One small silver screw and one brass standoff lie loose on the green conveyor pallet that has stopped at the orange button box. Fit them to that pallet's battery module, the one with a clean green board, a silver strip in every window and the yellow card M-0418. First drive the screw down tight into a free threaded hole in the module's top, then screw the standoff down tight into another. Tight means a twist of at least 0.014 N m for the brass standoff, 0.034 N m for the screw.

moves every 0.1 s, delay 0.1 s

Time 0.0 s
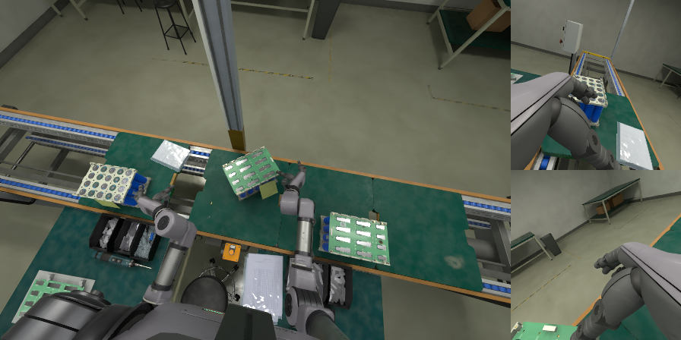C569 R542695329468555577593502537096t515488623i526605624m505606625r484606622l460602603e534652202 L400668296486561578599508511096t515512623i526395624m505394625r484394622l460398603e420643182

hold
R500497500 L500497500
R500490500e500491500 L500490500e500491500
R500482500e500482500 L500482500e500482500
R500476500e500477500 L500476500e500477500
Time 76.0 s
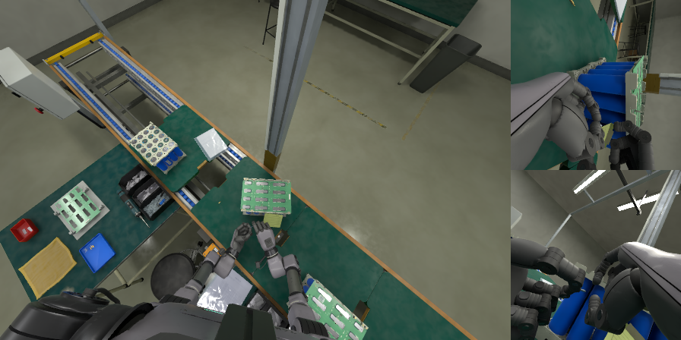C569 R496727266463554576482416551007t516531608i522562609m505543574r489540566l473538559e533652183 L491730261583480551526433430000t515463608i521449610m505456569r488459561l473461555e437651197

hold
hold
hold
R500498501500499501500 L495500502502502502500
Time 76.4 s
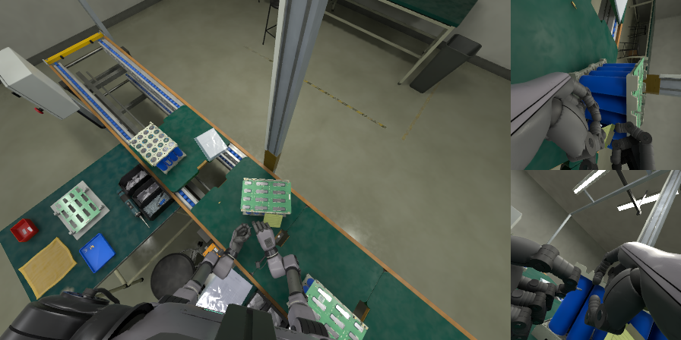C569 R496727266463554576482416551007t516531608i522562609m505543574r489540566l473538559e533652183 L490730261583479551526433430000t515463608i521449610m505456569r488459561l473461555e436651197

R500495502501498502500 L489499505505505505500
R501493504502497503500 L482497508507508508500
R501491504502496504500 L479497510508509510500
R502490505502496504500 L478497510508510511500
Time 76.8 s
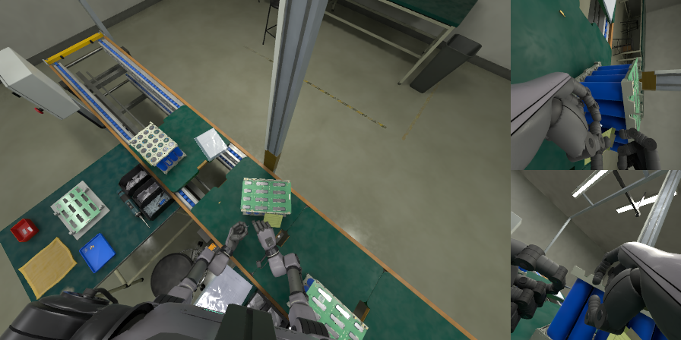C569 R497725267459551575483415549007t516531608i522562609m505543574r489540566l473538559e534652183 L486729263589483543525440424000t515463608i521449610m505456569r488459561l473461555e433651197

R501490505502496504500 L477496511509511511500
R501490505502496505500 L478496511509511511500
R502490505502495505500 L478496512509511512500
R503490505501495504500 L479495512509510512500
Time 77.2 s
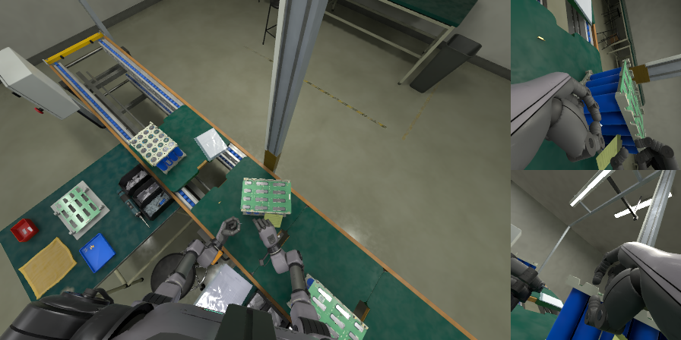C569 R497721269452547574486412546007t516531608i522562609m505543574r489540566l473538559e535652183 L477728267596493527521455413000t515463608i521449610m505456569r488459561l473461555e424650198

R503490505501496504500 L480495511509510512500
R502490504501496504500 L480495511509511512500
R502490505501496504500 L480496512509511511500
R502490505501496504500 L481495512509511511500
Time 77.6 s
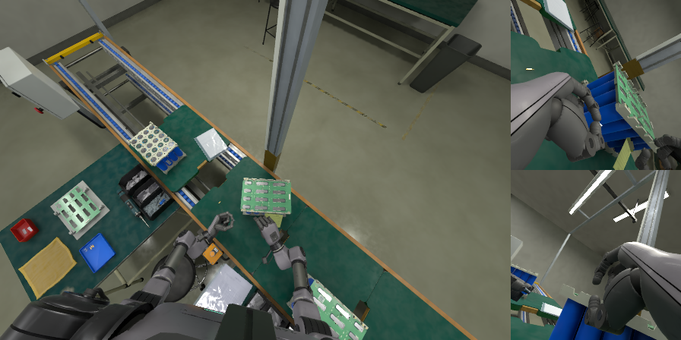C569 R497716271444543571488411544007t516531608i522562609m505543574r489540566l473538559e536652183 L468727271599508512514469406000t515463608i521449610m505456569r488459561l473461555e416649200

R502490505501496504500 L482495512509511512500
R501489505501496504500 L482495511509511512500
R501490505500496503500 L482495511509510511500
R502490505500496503500 L482494511509510511500
